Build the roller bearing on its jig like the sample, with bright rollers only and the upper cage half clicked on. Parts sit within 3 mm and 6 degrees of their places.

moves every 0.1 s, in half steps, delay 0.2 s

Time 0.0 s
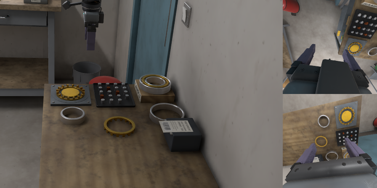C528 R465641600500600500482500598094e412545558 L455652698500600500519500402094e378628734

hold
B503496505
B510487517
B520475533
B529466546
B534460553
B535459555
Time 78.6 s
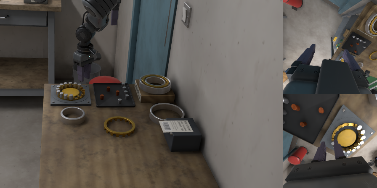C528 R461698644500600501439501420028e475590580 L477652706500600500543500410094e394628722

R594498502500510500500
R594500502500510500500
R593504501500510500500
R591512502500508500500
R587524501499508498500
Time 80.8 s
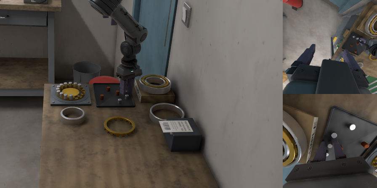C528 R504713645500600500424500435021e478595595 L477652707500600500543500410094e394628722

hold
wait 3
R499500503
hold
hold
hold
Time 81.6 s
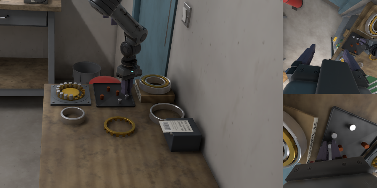C528 R504713645500600500424500435015e478595596 L477652706500600500543500410094e394628722

R500482500
R497458499e508474479
R492434497500502500500e510460464
R476422496500504500500e507458455
R451432494500504500500
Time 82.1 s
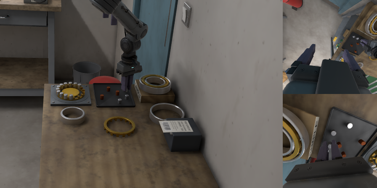C528 R504707645500600500424500435015e479592593 L477652707500600500543500410094e394628722

R426452493500504500500
R410476491500506500500
R407492490
R405498489499504503500
R405502491499506503500
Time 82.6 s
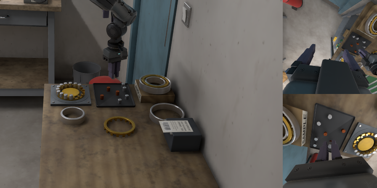C528 R486693643501600500421501439015e478586581 L477652706500600500543500410094e394628722

R407508490500506500500e487512486
R409516490500504500500e488516493
R428530492501504502500
R449540495501504502500
R473538499500504500500
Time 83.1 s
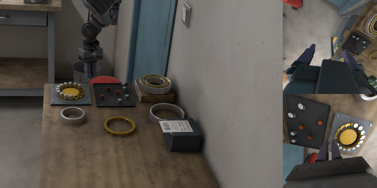C528 R460697640500600500418500443015e473591576 L477652706500600500543500410094e394628722

R491530500500504500500
R500518500
R502510499500502500500
R500506500
hold
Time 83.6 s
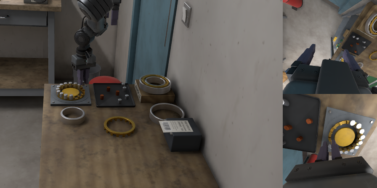C528 R456704640500600500416500445015e471594577 L477652706500600500543500410094e394628722

hold
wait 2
R500508500
R500516500
R500520500
R502520499
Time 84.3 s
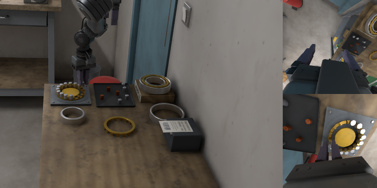C528 R456705640500600500416500446015e471595577 L477652706500600500543500410094e394628722

R500514500
R498510501
hold
hold
R500500500500500500513
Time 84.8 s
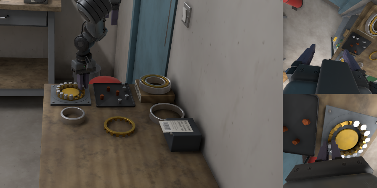C528 R456710640500600500416500446015e470597578 L477652706500600500543500410094e394628722

hold
hold
hold
hold
hold
hold
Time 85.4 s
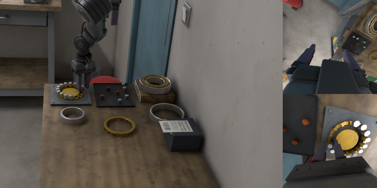C528 R456710640500600500416500446028e470597578 L477652706500600500543500410094e394628722

hold
R500482500
R506464499500502500500
R542470496500508500500
R576488493500516500500e514476496
R591498493500518500500
R593500492500518500500
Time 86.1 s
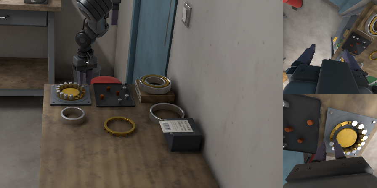C528 R460705640500600500415500448028e471594577 L477652706500600500543500410094e394628722

R593502492500518500500
R593504492500518500500
R591506493500518500500
R590506493500518500500
R581508493500518500500
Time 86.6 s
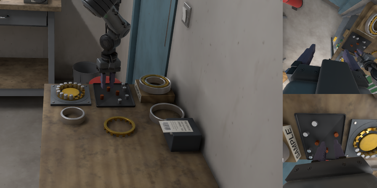C528 R485705637500600500407500464028e474591578 L477652706500600500543500410094e394628722

R568510495500518500500
R540516497499514498500
R519520498499510498500
R505518497
R503510501
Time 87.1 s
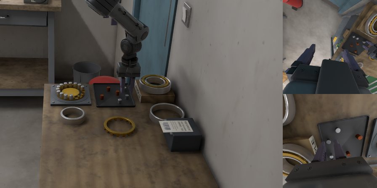C528 R505707636500600500402500479028e476592585 L478652706500600500543500410094e394628722

R501504502
hold
hold
hold
hold
R499512498500500500485e502500508
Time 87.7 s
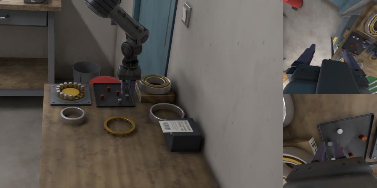C528 R506710636500600500402500481028e476594586 L477652706500600500543500410094e394628722

R499522498
R500516500
R500506500
hold
hold
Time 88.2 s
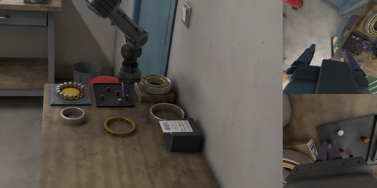C528 R506713635500600500402500482015e476595588 L477652707500600500543500410094e394628722

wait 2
R500482500
R496462500
R475446498
R448446498
R422464499
R409484498
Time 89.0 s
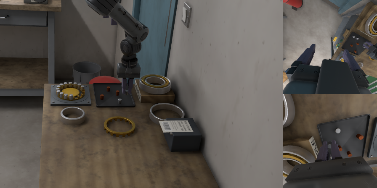C528 R503706635500600500402500482015e476591583 L478652707500600500543500410094e394628722

R402496499
R404500498e487502477
R402500499
R404500498
R415502498
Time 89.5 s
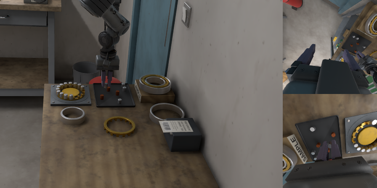C528 R479701635501600500402501482015e472589573 L477652706500600500543500410094e394628722

R433506498
R458510500
R478514499
R493514499
R497512499
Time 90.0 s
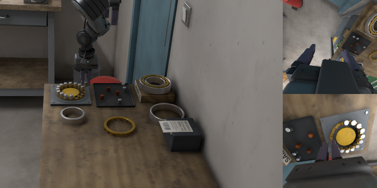C528 R459702635500600500402500482015e468593571 L477652706500600500543500410094e394628722

hold
hold
hold
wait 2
R501508502
R503516501
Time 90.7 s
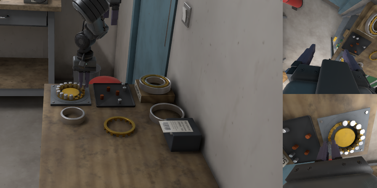C528 R458704635500600500402500482015e468594571 L477652706500600500543500410094e394628722

R501520502
R500518500
R500514500
R500510500
hold
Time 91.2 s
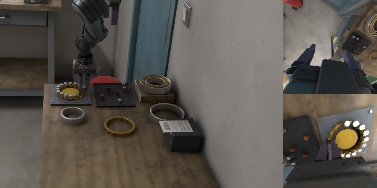C528 R458708635500600500402500481015e467596572 L477652706500600500543500410094e394628722

R500502500
hold
hold
R500500500500500500513
hold
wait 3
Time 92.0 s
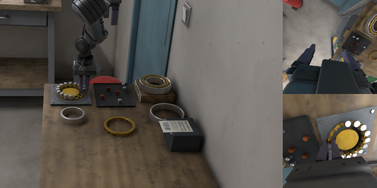C528 R458709635500600500402500481015e467597573 L477652706500600500543500410094e394628722

hold
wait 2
R500480500500502500500
R505460502500504500500
R529448511500508500500e518472500
R556446525500514500500
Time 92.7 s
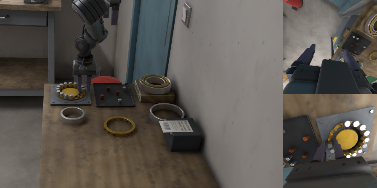C528 R458708635500600500402500482028e467596572 L477652707500600500543500410094e394628722

R581462537500518500500
R595484542500518500500
R600496544499518503500
R603500545500518500500
R600512544500518500500
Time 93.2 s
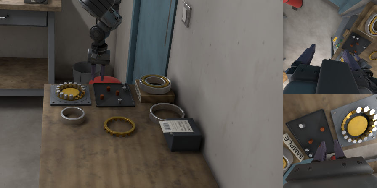C528 R475697642500600500400500495028e473591577 L477652706500600500543500410094e394628722

R591526539500518500500
R569538530499518498500e511514561
R543548517499518498500
R519544507500514500500
R503532501500510500500
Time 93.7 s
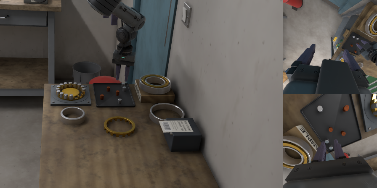C528 R500702653499600500401499512028e478594594 L478652707500600500543500410094e394628722

R502520499501506497500
R500512500
hold
hold
hold
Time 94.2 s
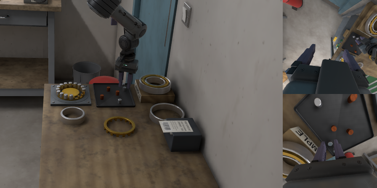C528 R502710654500600500402500521028e476598598 L477652706500600500543500410094e394628722

hold
hold
R500512500500500500485
R500522500
R499516498
R502504499
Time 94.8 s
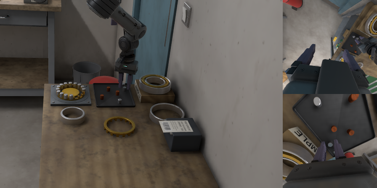C528 R502713654500600500402500521028e476600599 L477652706500600500543500410094e394628722

hold
hold
hold
hold
R500480500
R497458499
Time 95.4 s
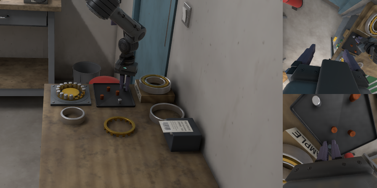C528 R502713654500600500402500521015e476600600 L477652706500600500543500410094e394628722

R492434493
R476420487
R454432473
R432454463e493474437
R417476455499500503500
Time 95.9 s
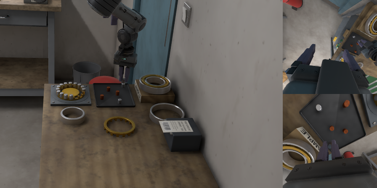C528 R498698652501600501402501521015e477593588 L477652707500600500543500410094e394628722

R414490452
R411500451
R412504453
R414508452
R417514455
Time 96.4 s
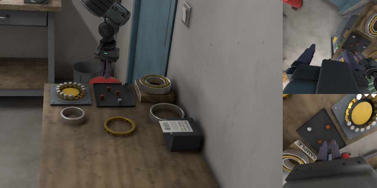C528 R478693640500600500402500521015e472590574 L477652706500600500543500410094e394628722

R435528464
R455540475
R476538487e493510499
R492530497
R501520502
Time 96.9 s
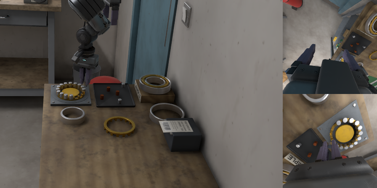C528 R459699630500600500402500521015e465591565 L477652706500600500543500410094e394628722

R500512500
hold
hold
hold
R500500500
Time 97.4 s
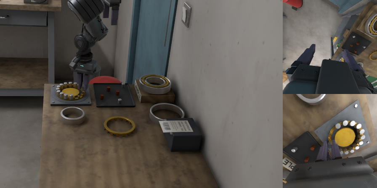C528 R458704629500600500402500521015e465593566 L477652706500600500543500410094e394628722

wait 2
R500508500
R500516500
R499520498
R500520500
R500516500
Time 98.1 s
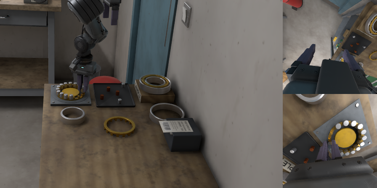C528 R458707629500600500402500521015e464594566 L477652707500600500543500410094e394628722

R500510500
R500504500
hold
hold
R500500500500500500513
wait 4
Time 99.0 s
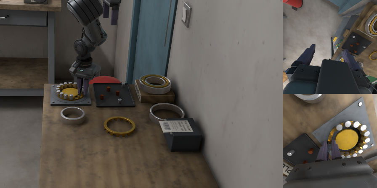C528 R457710629500600500402500521015e464596567 L477652706500600500543500410094e394628722

hold
hold
hold
R501482502
R507464506500502500500
R536470525500510500500
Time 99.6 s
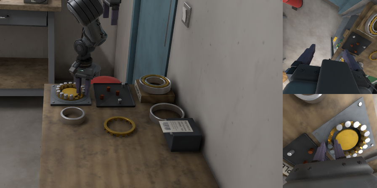C528 R457710629500600500402500521028e464596567 L477652706500600500543500410094e394628722

R563488550500516500500
R580498567500518500500
R581502566500518500500e530514570
R581502564500518500500
R581504566500518500500
